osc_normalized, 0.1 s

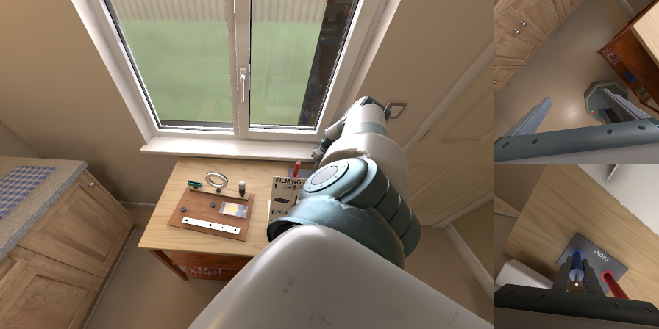R 224 -873 870, 0 0 -100, 48 88 0, 25. L 463 331 1056, 0 0 -100, 0 -100 0, 128. Base. Head -51 47. Camera 104 -64 1670, 43 -53 -73, -78 -63 0

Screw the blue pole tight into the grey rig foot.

[0.000, 0.000, 0.000, 0.000, 0.000, 0.000, 0.70, 0.000, 0.000, 0.000, 0.000, 0.000, 0.000, -1.00, 0.000, 0.000, 0.000, 0.000, 0.000]
